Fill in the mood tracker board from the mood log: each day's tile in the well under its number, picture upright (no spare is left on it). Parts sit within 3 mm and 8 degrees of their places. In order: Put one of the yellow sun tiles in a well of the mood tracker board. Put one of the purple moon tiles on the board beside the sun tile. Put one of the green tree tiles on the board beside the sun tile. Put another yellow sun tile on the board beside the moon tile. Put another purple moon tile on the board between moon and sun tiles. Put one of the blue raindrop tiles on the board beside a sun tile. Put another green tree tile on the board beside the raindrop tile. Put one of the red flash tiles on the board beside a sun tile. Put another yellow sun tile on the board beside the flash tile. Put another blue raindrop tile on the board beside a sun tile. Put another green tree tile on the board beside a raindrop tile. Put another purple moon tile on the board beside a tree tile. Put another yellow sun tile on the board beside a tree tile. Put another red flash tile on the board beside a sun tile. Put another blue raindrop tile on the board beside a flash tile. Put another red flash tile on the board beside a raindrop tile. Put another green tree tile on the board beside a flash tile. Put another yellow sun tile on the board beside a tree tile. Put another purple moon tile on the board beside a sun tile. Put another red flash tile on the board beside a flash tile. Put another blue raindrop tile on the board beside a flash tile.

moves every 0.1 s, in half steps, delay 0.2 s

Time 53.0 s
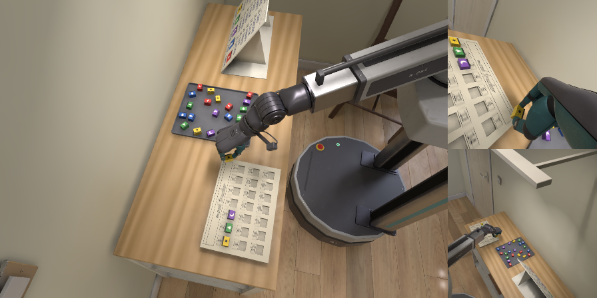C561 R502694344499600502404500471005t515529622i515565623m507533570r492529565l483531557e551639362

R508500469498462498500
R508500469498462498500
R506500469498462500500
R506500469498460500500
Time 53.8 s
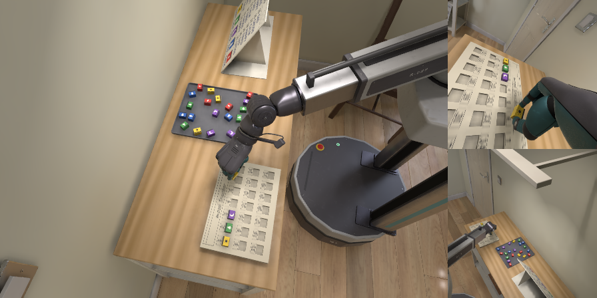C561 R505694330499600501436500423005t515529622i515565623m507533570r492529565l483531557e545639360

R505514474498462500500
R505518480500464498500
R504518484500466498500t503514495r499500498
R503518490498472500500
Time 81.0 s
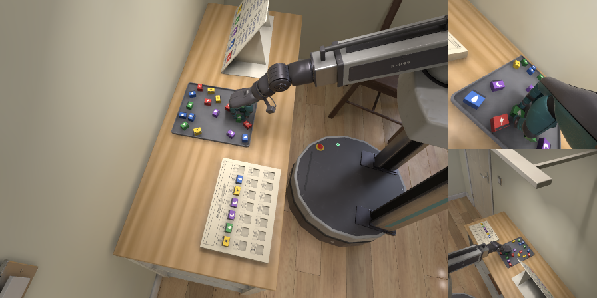C561 R511706394500600501400500510000t515532622i516562622m506533580r491530572l484532563e563648395

R501470496t501512496m500499496r500499496l500500497
R500466484m500499496r500500496
R500468468500502500500
R498472449500504500500m500500497r500500497
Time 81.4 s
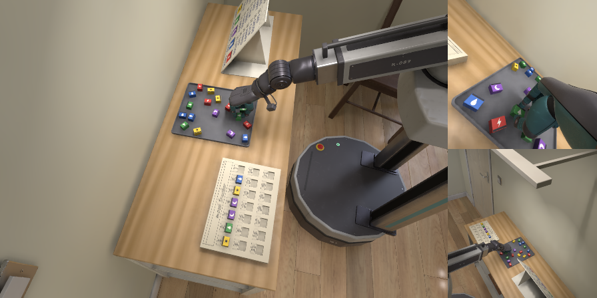C561 R511701393500600501400499510000t515533621i516563622m507532574r492528568l483531558e564643393

R499478433500506500500
R500486419500506498500
R501488411500504500500m500501498r500501497
R500492405498504500500
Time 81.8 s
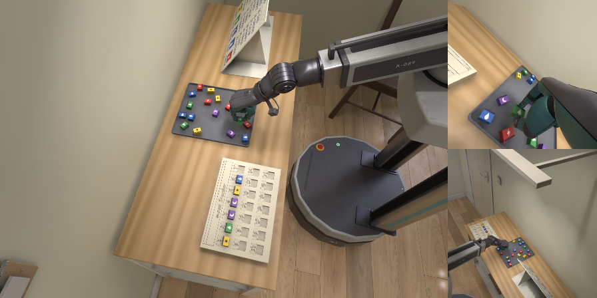C561 R511696382500600501401499513000t515533621i516563622m507531572r492528566l483531557e564640385

R500498403498504500500
R500504407500504500500
R501508417500504500500
R501514430500506500500
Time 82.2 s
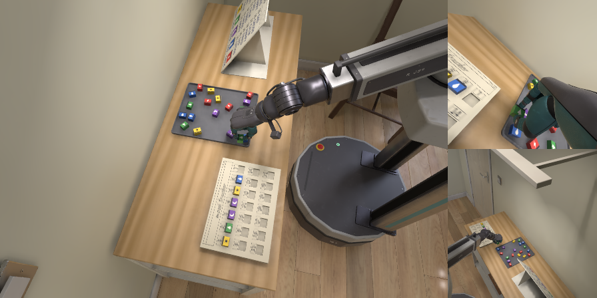C561 R512694362500600501401500516000t515533621i516563622m507532570r492529564l483531557e564639367

R499518443
R499520458498504498500
R500518472
R500514484
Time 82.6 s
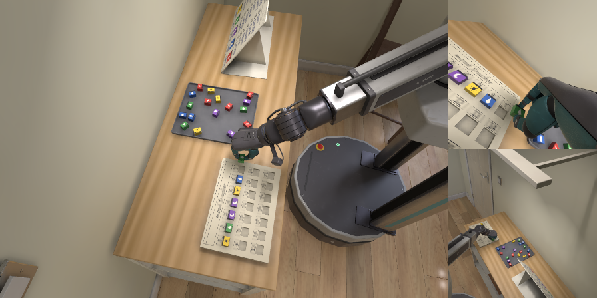C561 R512697345499600502402499520000t515533621i516563622m507532570r492529564l483531557e563641352

R499508496
R498504500
hold
hold
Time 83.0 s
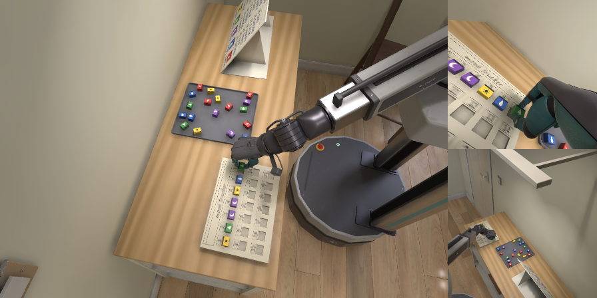C561 R512700341500600501402500521000t515533621i516563622m507532570r492529564l483531557e562644348

hold
R500504502500506502500
R502506502498510504500
R502508502
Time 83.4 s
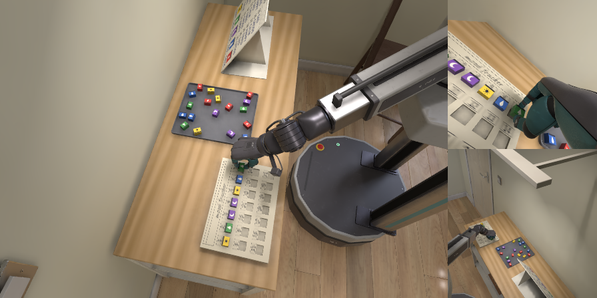C561 R512701341500600501403499523000t515533621i516563622m507532570r492529564l483531557e562644348

R500508502t501509497i501490498
R498508502t500503499i500497499r500500499l501500500
R498508502t500499500i500501500r500499500l501500500
Rr499500500l500500501
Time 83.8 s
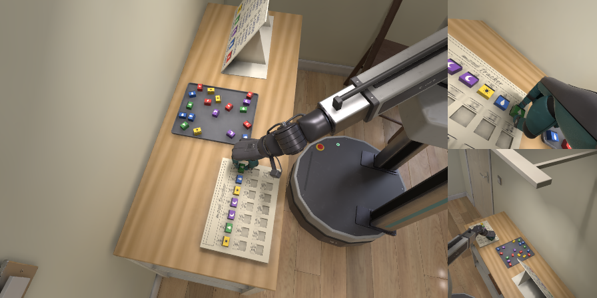C561 R512702341499600500403499526000t515533621i516563622m507532570r492529564l483531557e563646348

Rt500499500r500501500l500500501
R500500502t500499500i500501500r500501500
Rt500497500i500503500r500500499
Rt501492500i500508500m500500504r500500503l500500503
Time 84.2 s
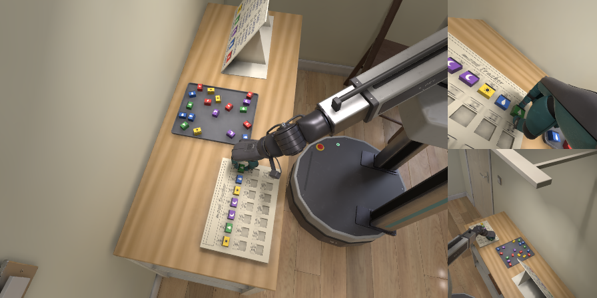C561 R512703341499600500403499525003t515531621i516565622m507532570r492529565l483531557e563647348

Rt500491500i499508500m500501507r499501505l500500505
Rm499502512r499501506l500501510
Rm499502508l500501506
R500496502r500501503
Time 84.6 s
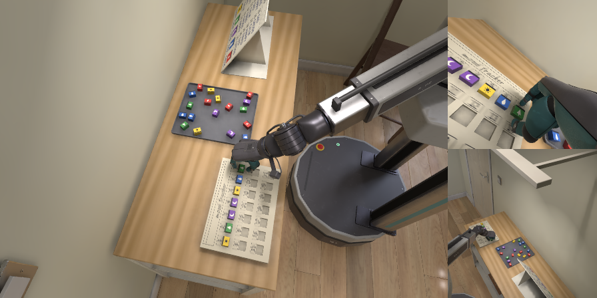C561 R512703341499600500403499525014t515523622i515572623m507533575r492529569l483531560e563647347

R500488502m500501503r500501503l500501502
R498480504500498500500m500501503r500501503l500501503
R497474506500492500500m500501503r500501503
R499474510500484500500t500503500m500502505r500500503l500501505
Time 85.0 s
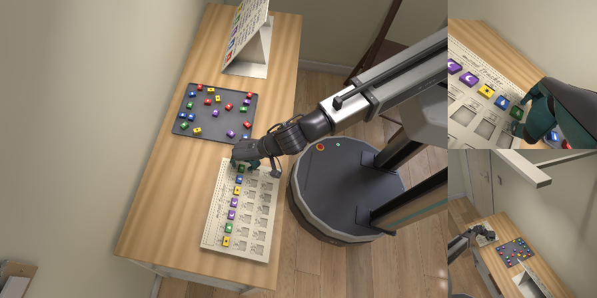C561 R512702341499600500403499525018t515521621i515574623m506534582r491531574l482532565e563646348

R498478514500472500500i500498500
R495482522500464500500l500500503
R494486528500462500500
R494492533498462500500i500498500
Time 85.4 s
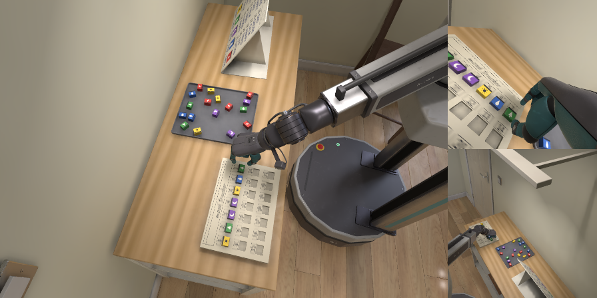C561 R512696343499600501400499509016t515524621i515573623m506536587r491531578l482533570e563641352

R493496537498460500500i500501500
R493498537500460500500t501506499i501496500m500499498r500500498l501500499
R495500538500462500500t500501500i500501500m499500500r500500499l500500501
R495500540500462500500m499500500l500500501
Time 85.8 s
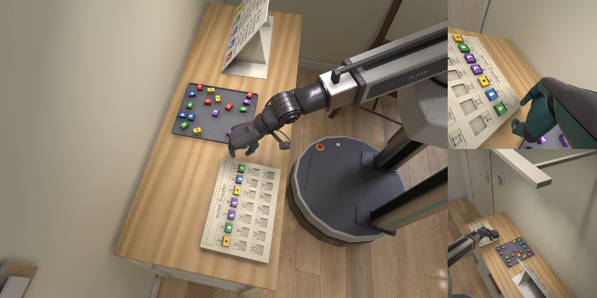C561 R511695349499600500402499480015t515524621i515572623m506536587r491531578l482532570e562640364

R493500539500460500500t500504500i500497500m500500499r500500499l501500500
R493500539500460500500t500499501i500501501m501500500r499500500l500501501
R493500539498462500500t500499500i500502500r499500500
R493500537498462498500i499500500m500500501r500500501
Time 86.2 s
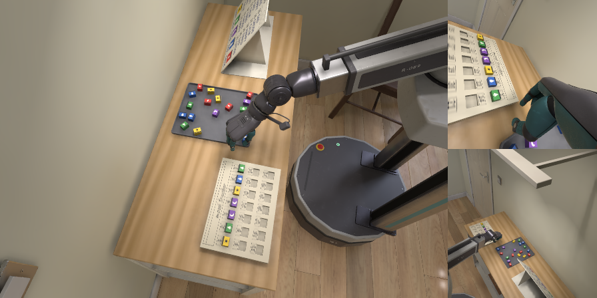C561 R510695358498600500414499449010t515528621i516570623m506536586r491531578l482532570e557640379

R493500537500460498500t500498500
R493500537500460500500l501500500
R495500538500462500500r500500499
R495500540500462500500
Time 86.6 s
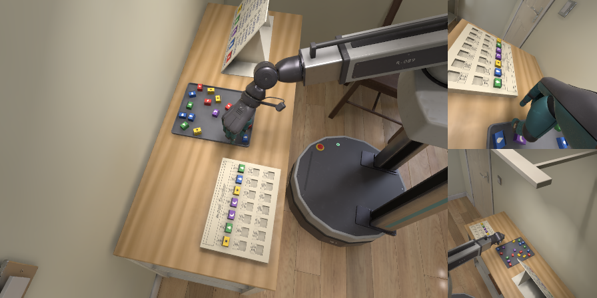C561 R509695365499600499430499429013t515526622i515570623m506536587r491531579l481533571e551640388

R493500539500462498500
R493500537500462498500
R493500537500462498500
R493500537500462500500
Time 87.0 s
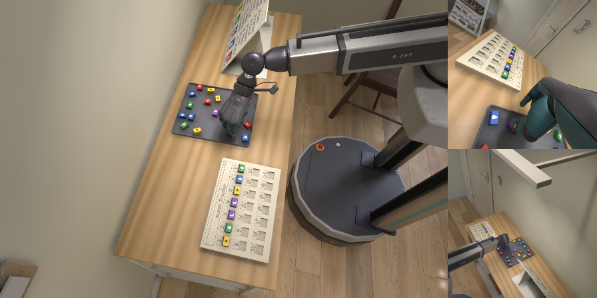C561 R507695373499600500453499412013t515525622i515569623m506536587r491531578l482532570e543640398

R493500537500460500500
R495500540500460498500
R495500540500462498500
R493500537500462498500
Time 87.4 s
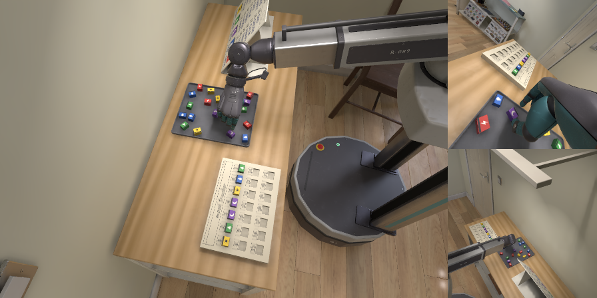C561 R506695382499600499485499401013t515525622i515569623m506536587r491531578l482532570e532641408

R493500537500462498500
R493500537500462500500
R493500537502462500500
R493500537502462498500
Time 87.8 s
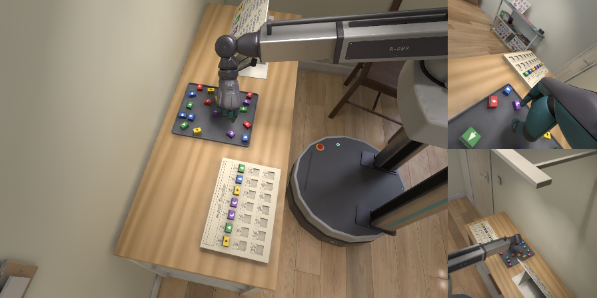C561 R505695389500600499510499401013t515525622i515569623m506536587r491531578l482532570e524641412

R495500538500460498500
R495500538500460500500
R495500536500462500500
R495506536500462498500
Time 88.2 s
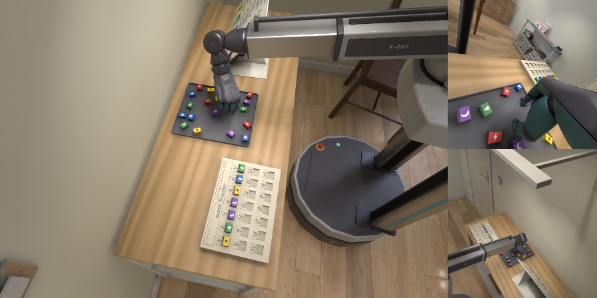C561 R504695397500600499539500408013t515525622i515569623m506536587r491531578l482532570e515641417

R494518533502462498500
R494526528502462500500
R497524522500462500500
R498516518500466500500
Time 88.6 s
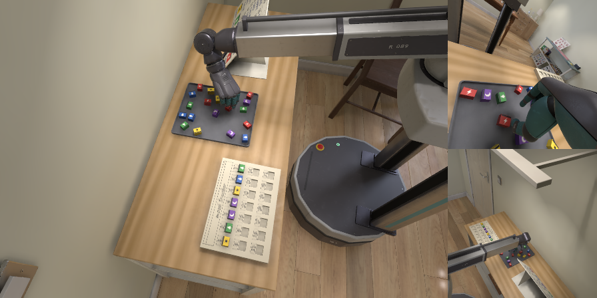C561 R503697404500600500564500423013t515525622i515569623m506536587r491531578l482532570e508643419

R498512512502474500500
R499510508502484500500
R499508504
R500504502500498500500
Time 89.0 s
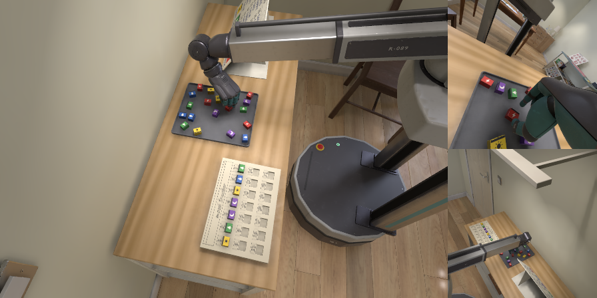C561 R502701407500600500580500440013t515525622i515569623m506536587r491531578l482532570e503646417

R500502502
hold
hold
hold
hold
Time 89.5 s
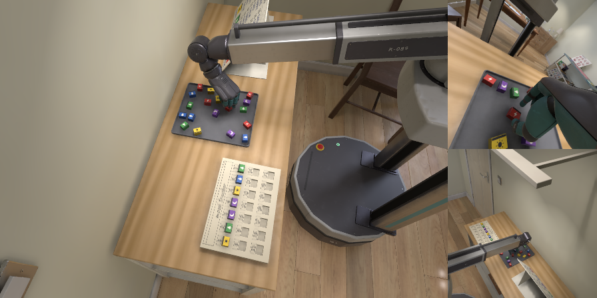C561 R502702407500600500581500441013t515525622i515569623m506536587r491531578l482532570e502647417

hold
hold
R502500502
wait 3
R500506500
R502512500500502500500
R502516502
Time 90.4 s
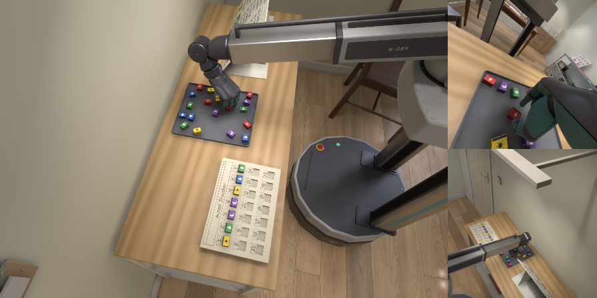C561 R503702407500600500581500441013t515525622i515569623m506536587r491531578l482532570e503647417

R500516502t500501500i500499500
R500514502t500504500i500496500
R500510502
Rt500504500i501495499
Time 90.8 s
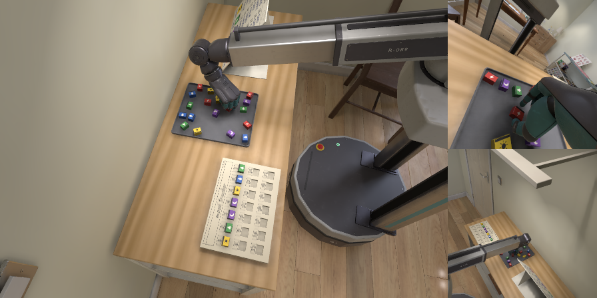C561 R503705407500600500580500440012t515525622i515569623m506536587r491531578l482532570e503650417

Rt500504500i501496499
Rt500504500
Rt500504500i500502500
Rt500502499
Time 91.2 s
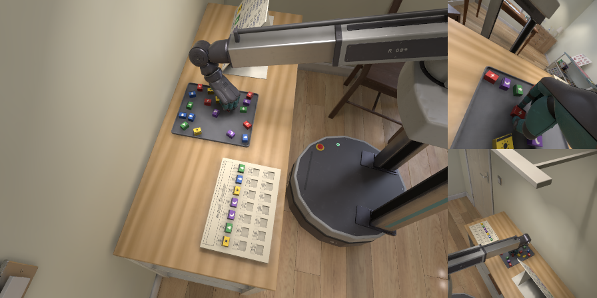C561 R503706407500600500580500440005t515530622i516564622m506536587r491531578l482532570e503651417

Rt501507497i501496499m500499497r500499496l501499498
R500498502t501511496i501488498m500498496l502499496
R500490502m500498496r500499496
R500482500i502488497m500498496r500499496l502499496
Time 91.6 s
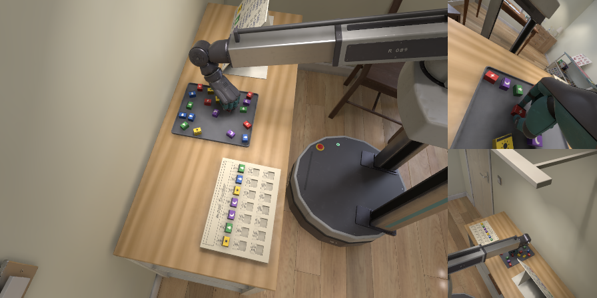C561 R503706407500600500580500440002t515533621i516565622m506536586r491531577l482532569e503651417

R500474498500506500500t501511497i502487497m500498496r500499496l501499496
R501468494500514500500t501512496m500499496r500499496l501499496
R502466482500524500500m501499496r500499496l501499496
R502468470500532500500m501499496r500499496l501500496
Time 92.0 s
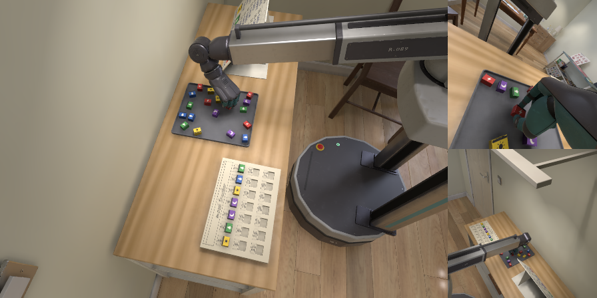C561 R503702407500600500578501438000t515533621i516563622m506533581r492530573l483530564e503648417

R503476458498538500500m500499496r500499496
R503482448498538500500m500499496r500499496
R504486440500538500500m500499496r500500496l500501498
R504490434500538500500
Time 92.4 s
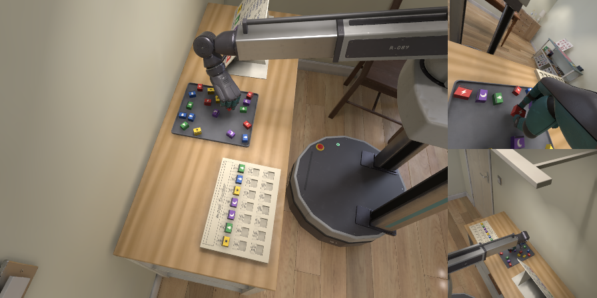C561 R503696399500600500561500421000t515533621i516563622m507532576r492529569l484530559e507642416

R505496432498538500500m500500497r500500496
R504498434498538502500
R507500432498540502500
R507500432498540502500m500501498r500500497
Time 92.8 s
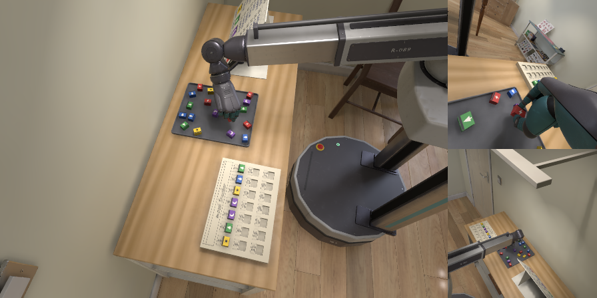C561 R504694384500600501536501407000t515533621i516563622m507532572r492529565l483531557e514640408

R505500432498538500500
R504502434500538500500
R505502432500538502500
R505500432500538502500
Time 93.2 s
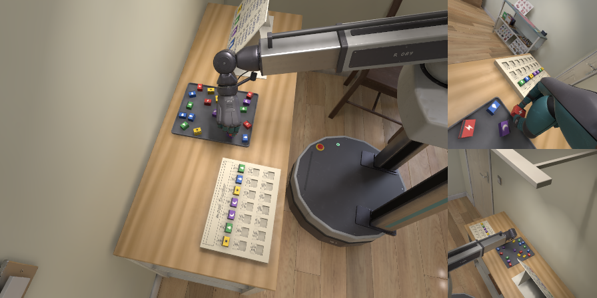C561 R505694369500600500507500400000t515533621i516563622m507533570r492528564l483531557e523640398

R505500432500538502500
R505500432498538502500
R504500434498538502500
R504500434500538502500
